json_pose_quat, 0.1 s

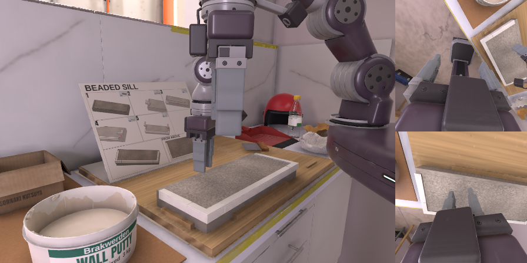R 426 -173 99, 2 0 -100, -40 -92 -1, 32. L 405 83 257, 0 0 -100, 0 -100 0, 94. Base. Camera 440 421 312, 0 -98 -22, -100 0 1
{"right": {"position": [0.426, -0.173, 0.099], "rotation": [0.004, -0.979, 0.205, -0.009], "gripper": 0.032}, "left": {"position": [0.405, 0.083, 0.257], "rotation": [0.000, 1.000, 0.000, -0.001], "gripper": 0.094}, "base": [0.000, 0.000, 0.000]}

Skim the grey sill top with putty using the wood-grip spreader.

{"right": {"position": [0.396, -0.224, 0.098], "rotation": [0.000, -0.996, 0.093, -0.004], "gripper": 0.038}, "left": {"position": [0.406, 0.083, 0.257], "rotation": [0.000, 1.000, 0.000, 0.000]}}
